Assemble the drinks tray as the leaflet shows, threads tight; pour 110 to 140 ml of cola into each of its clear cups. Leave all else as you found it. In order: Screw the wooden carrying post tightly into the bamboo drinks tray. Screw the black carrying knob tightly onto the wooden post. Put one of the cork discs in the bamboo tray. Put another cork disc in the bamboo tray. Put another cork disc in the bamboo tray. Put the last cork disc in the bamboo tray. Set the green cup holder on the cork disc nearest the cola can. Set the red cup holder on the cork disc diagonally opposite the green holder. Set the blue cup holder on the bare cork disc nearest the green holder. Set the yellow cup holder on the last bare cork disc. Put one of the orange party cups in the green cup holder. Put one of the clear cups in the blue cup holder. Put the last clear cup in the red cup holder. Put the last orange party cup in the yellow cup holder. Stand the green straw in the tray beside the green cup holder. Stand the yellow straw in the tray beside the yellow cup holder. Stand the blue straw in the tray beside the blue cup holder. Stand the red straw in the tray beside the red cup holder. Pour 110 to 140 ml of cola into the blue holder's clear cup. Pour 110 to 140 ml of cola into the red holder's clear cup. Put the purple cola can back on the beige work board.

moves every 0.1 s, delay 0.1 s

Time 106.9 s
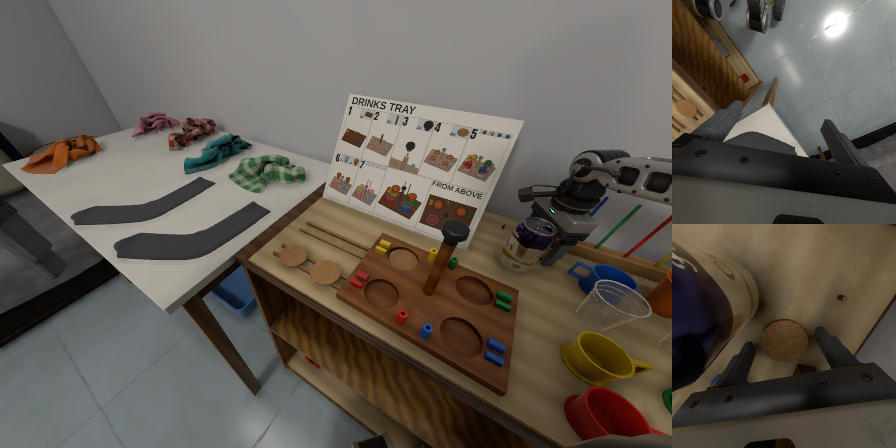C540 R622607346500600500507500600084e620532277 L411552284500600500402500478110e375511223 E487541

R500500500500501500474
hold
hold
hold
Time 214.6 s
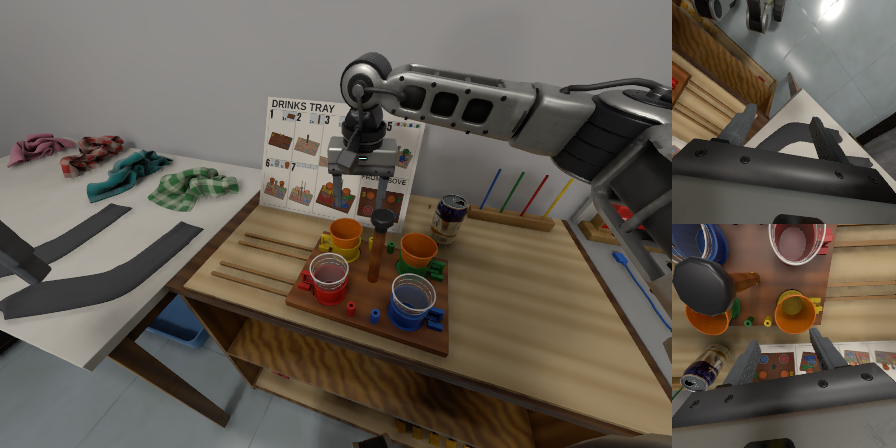C540 R515570344502600506401501512069e579524310 L411553284500600500402500478074e374518226 E487541

R554496519504507499500e535497483
R555499519505508499497
R555500518505508499500
R555500518505508498497
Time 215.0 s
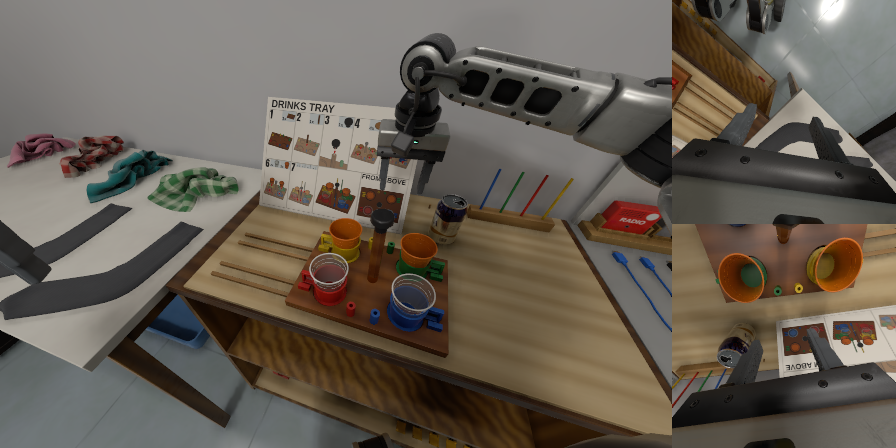C540 R538567352503599512403500523063e594523303 L411553284500600500402500478074e374518226 E487541

R555500519505509498500
R555500519505509498497
R556500519505509498500
R556500518505509498497
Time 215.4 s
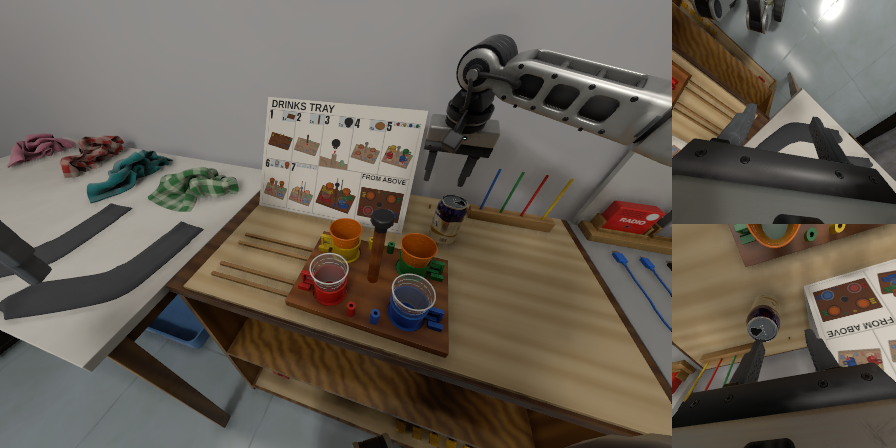C540 R562567360507598519407500536057e604525296 L411553284500600500402500478074e374518226 E487541

R555500518505508498500
R555499518505507497497
R555499518505507497500
R555500518504507498497
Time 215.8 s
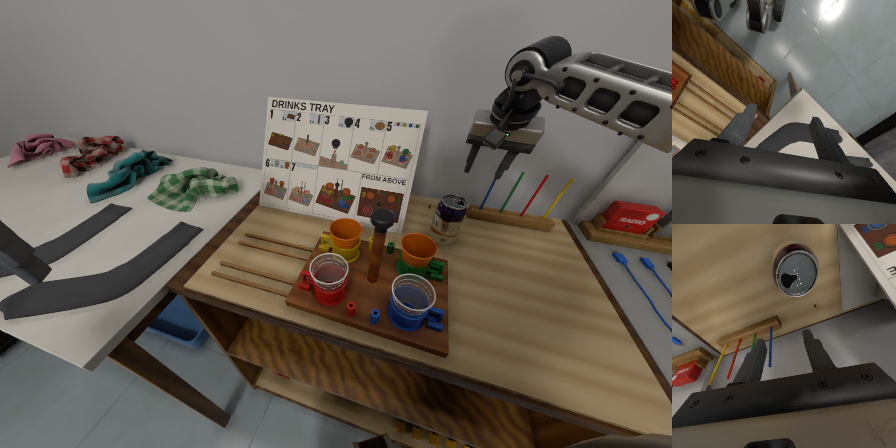C540 R587567368513596525412500547051e610526290 L411553284500600500402500478074e374518226 E487541

R552500517503506498500e500497500
R546499515503504498497
R533499511502503499500
R520500507501502499497
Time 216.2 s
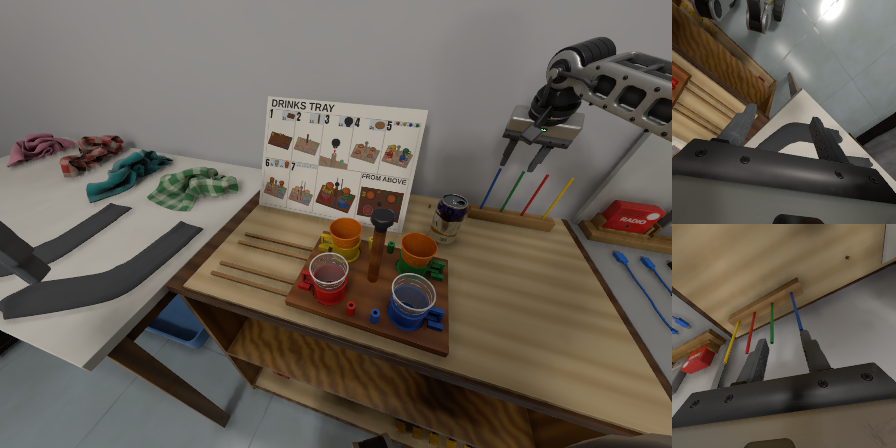C540 R610566375518594528416500554045e611525289 L411552284500600500402500478074e374518226 E487541

R509500504
R503499501501500499497
hold
R500500500500500500497
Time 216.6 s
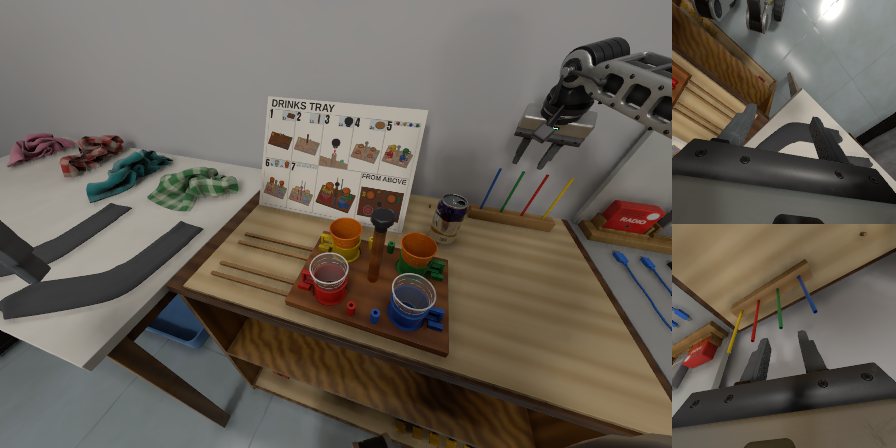C540 R615566377519594528417500556039e610525290 L411552284500600500402500478074e374518226 E487541

hold
R499500500500500500497
R499500500
R500500500500500500497
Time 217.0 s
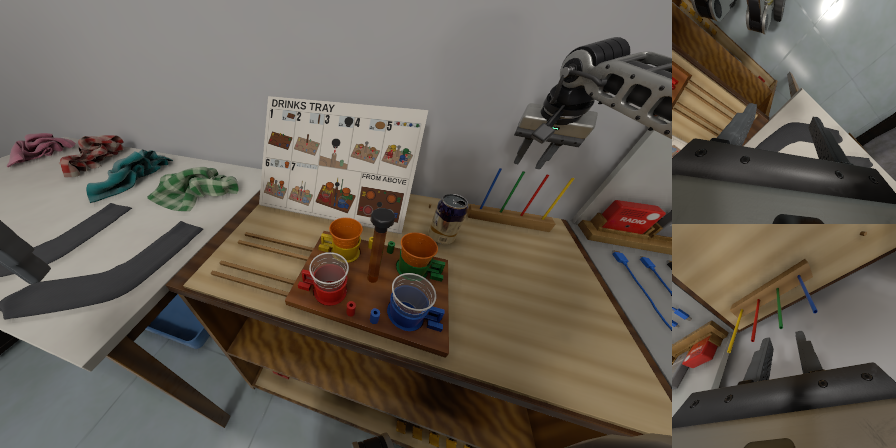C540 R615566377519594529417500556033e610525290 L411552284500600500402500478074e374518226 E487541

R500501500500500500496
R500506500
R500513500
R500521500
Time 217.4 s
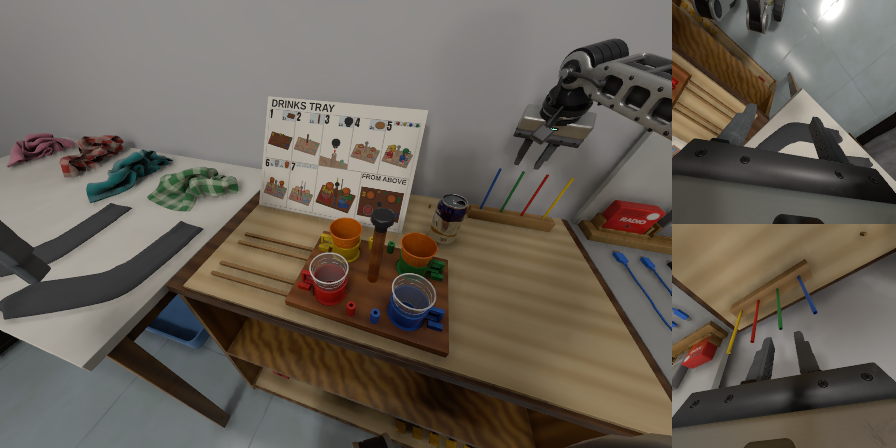C540 R615567377519594529417500556029e610526290 L411552284500600500402500478074e374518226 E487541

R500525499
R500521499
R500514500
R500507500
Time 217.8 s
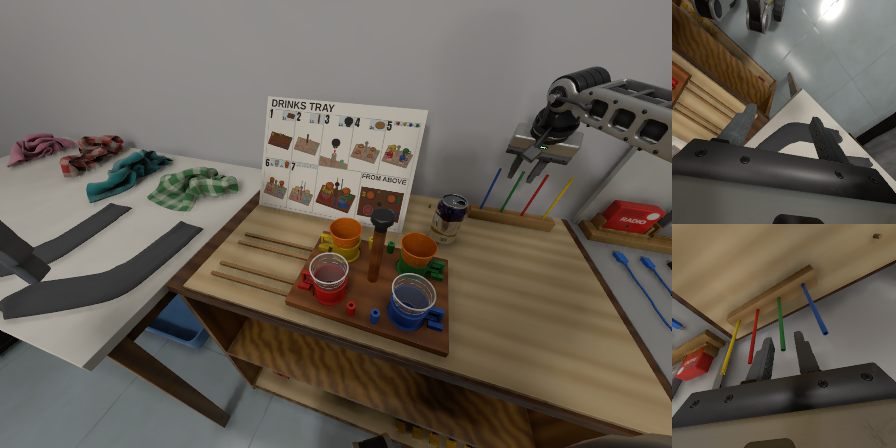C540 R615577377519594529417500556029e611529289 L411552284500600500402500478074e374518226 E487541

hold
hold
R500499500500500500471
hold
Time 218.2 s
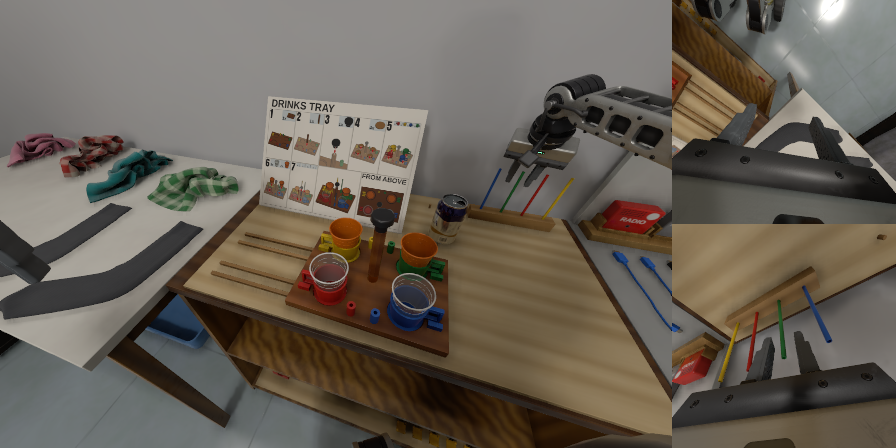C540 R615578377519594529417500556029e611529289 L411552284500600500402500478074e374518226 E487541

hold
hold
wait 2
R499494500
R499485500
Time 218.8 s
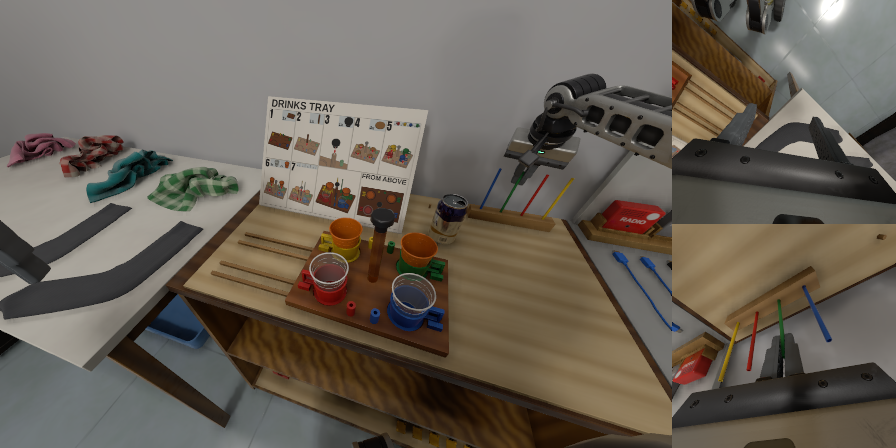C540 R615578377519594528417500556005e611529289 L411552284500600500402500478074e374518226 E487541

R499474500500499500500
R497467497500498501500
R490470491500496500500
R482479483500494500500
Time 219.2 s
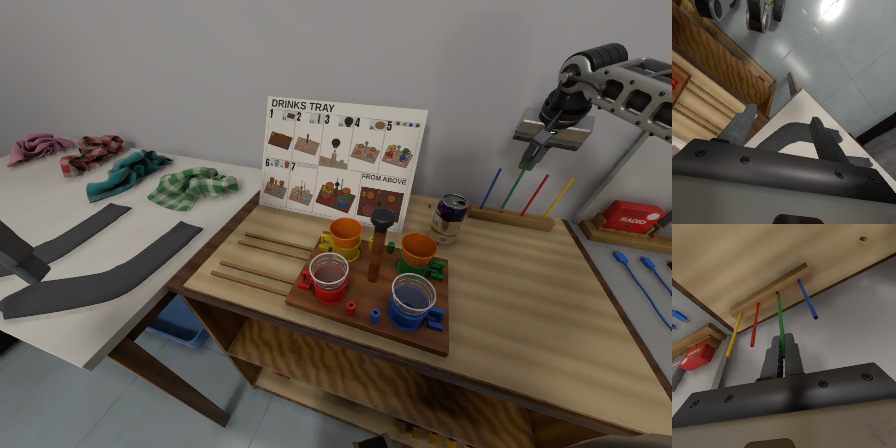C540 R614566376518594529416499554005e611526289 L411552284500600500402500478074e374518226 E487541

R472490474499492500500
R464497467499490500500
R460499464500488500500
R458500464500486501500
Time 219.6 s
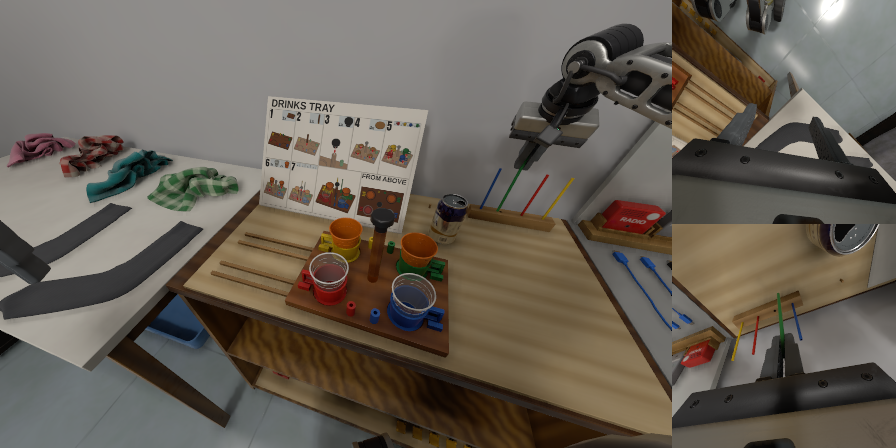C540 R601562364515594532409500542005e616526282 L411552284500600500402500478074e374518226 E487541

R455501467499485501500
R452501471498484501500
R449500476499484500500e498497503
R447500481499484500500e494494510
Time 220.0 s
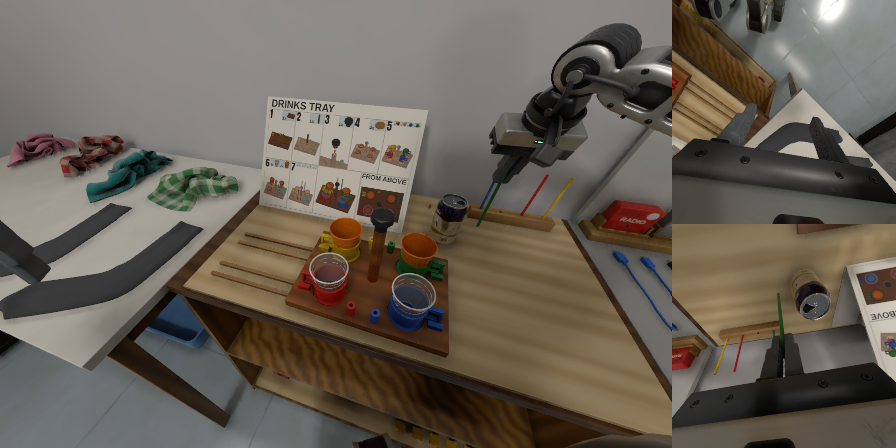C540 R581562350507594534402500520005e620527276 L411552284500600500402500478074e374518226 E487541

R445500488499484501500e489493517
R444500493499485501500
R444499496500486500500
R445500498500487500500
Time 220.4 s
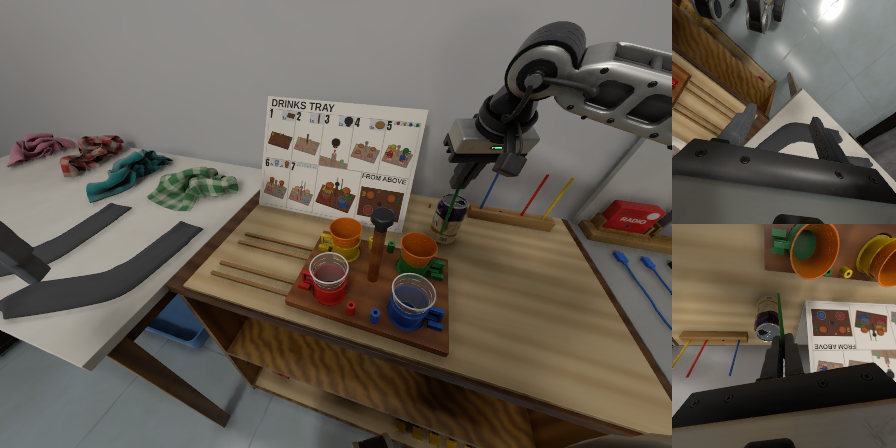C540 R557561346499594534400500497005e615524283 L411552284500600500402500478074e374518226 E487541

R449500500500490501500
R456500501500492501500
R468500501500494500500
R480500500500497500500
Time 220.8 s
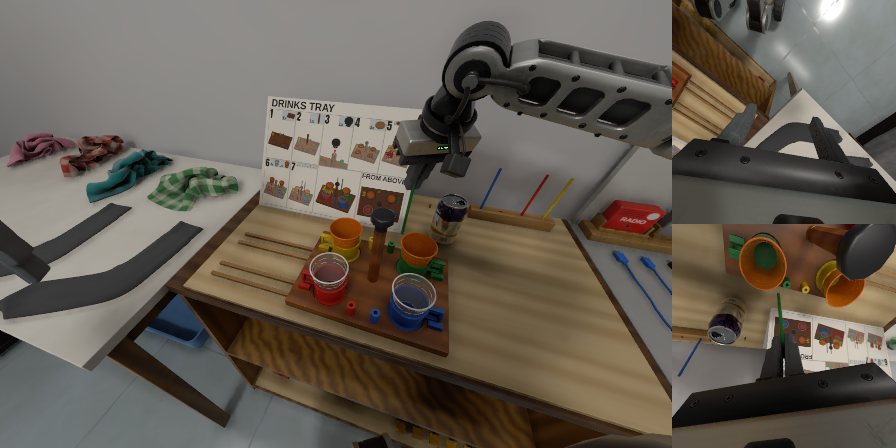C540 R536561345494594533402500483005e604522295 L411552284500600500402500478074e374518226 E487541

R491499500
hold
R500500500
hold
hold
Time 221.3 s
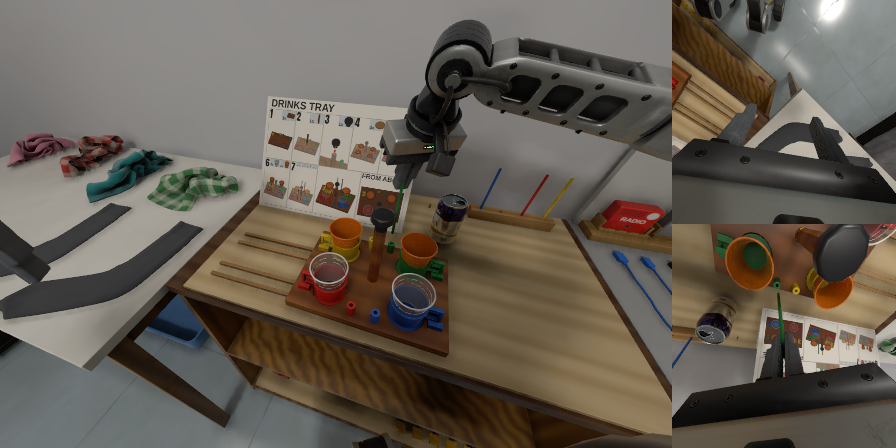C540 R532561345494594533402500481005e601522298 L411552284500600500402500478074e374518226 E487541

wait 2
R501505496
R501510493
R501512495
R501511498
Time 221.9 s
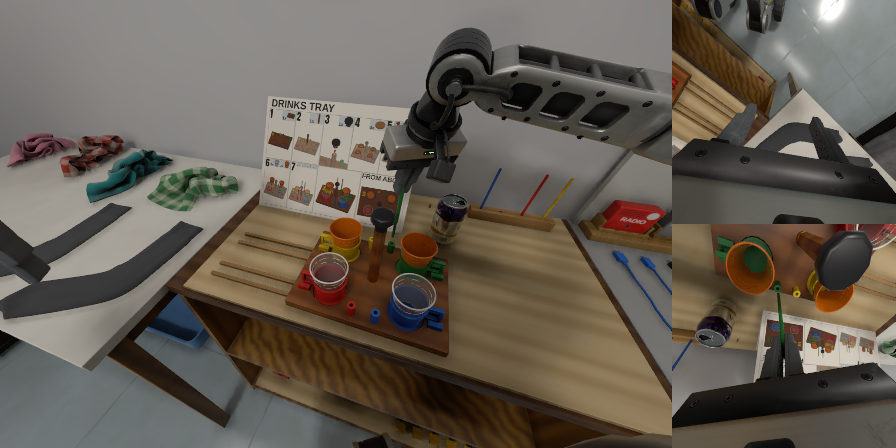C540 R532563344494594533402500481005e601523298 L411552284500600500402500478074e374518226 E487541

R500507499
hold
hold
R500500500
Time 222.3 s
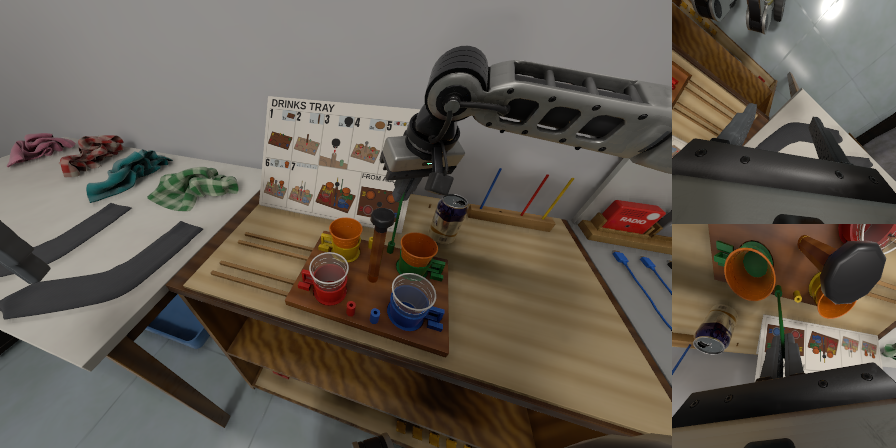C540 R533566343494594533402500481005e602524297 L411552284500600500402500478074e374518226 E487541

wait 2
R499501501
R499502501
R500503500
R500503500
R500503500
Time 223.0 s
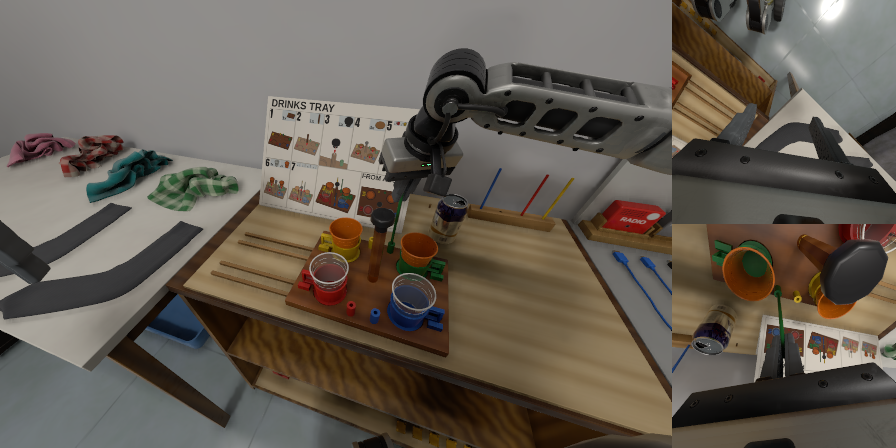C540 R532567343494594533402500481005e602524298 L411552284500600500402500478074e374518226 E487541

R500502500
hold
hold
R500505500
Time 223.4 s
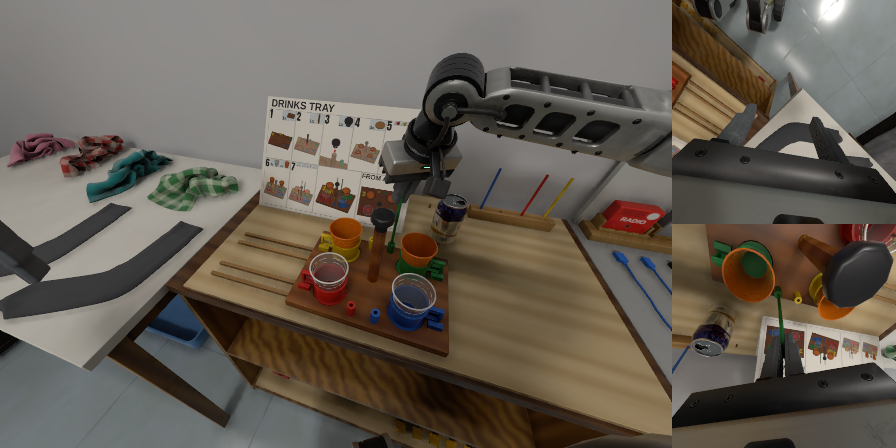C540 R532568344494594533402500481005e602524298 L411552284500600500402500478074e374518226 E487541

R500511500
R500513500
R500512500500500501511
R500507500
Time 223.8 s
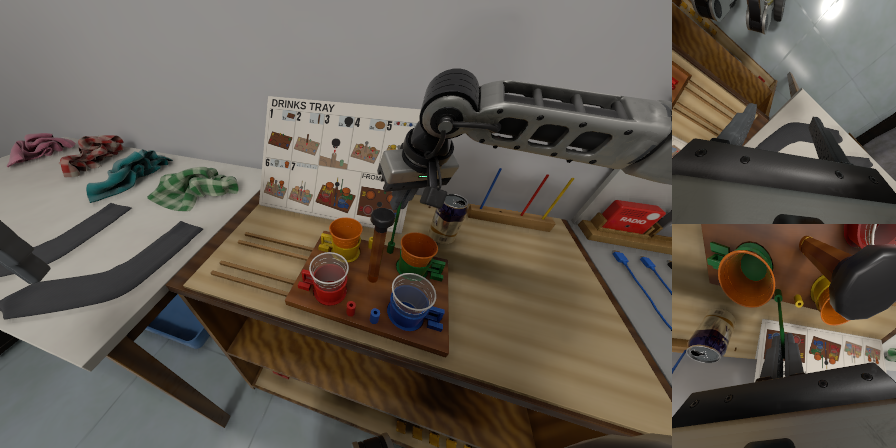C540 R532572344493594533402500481005e602526298 L411552284500600500402500478074e374518226 E487541

hold
R500500500
hold
hold
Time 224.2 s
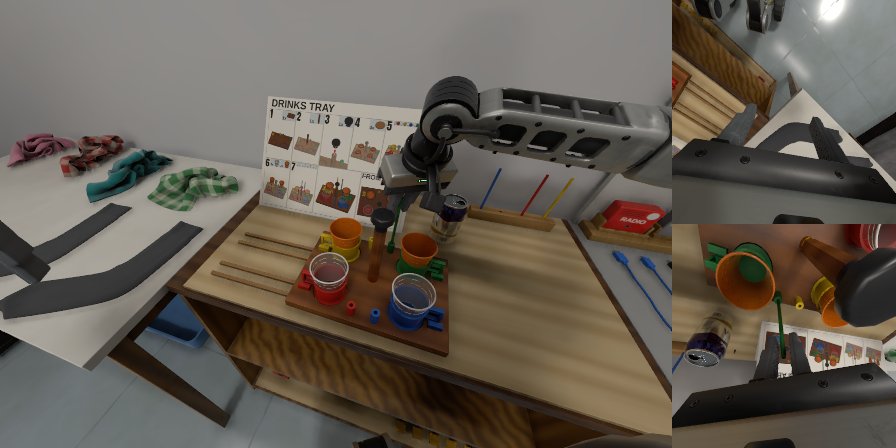C540 R532574343493594533402499481016e603527297 L411552284500600500402500478074e374518226 E487541

R500493500
R500483500500500500512
R501472500e498486500
R503466501500502500500
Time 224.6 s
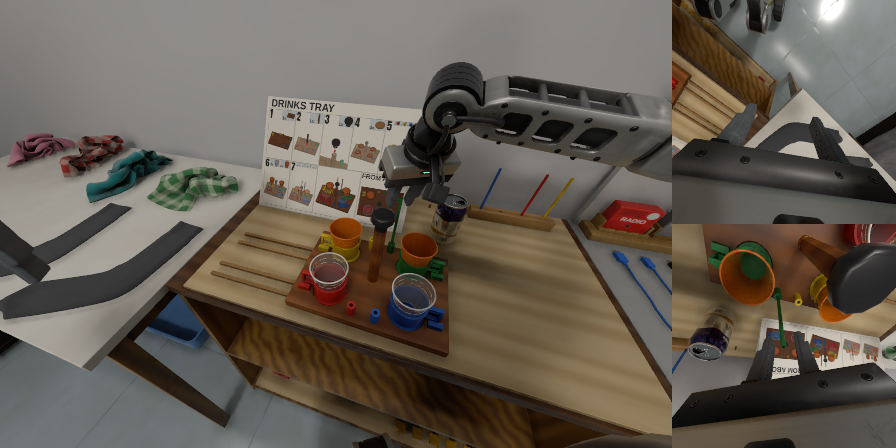C540 R532569343493594533402499481028e602526297 L411552284500600500402500478074e374518226 E487541

R512470503500504500500
R523479506500506500500
R538491510500509500500
R549500512500512500500
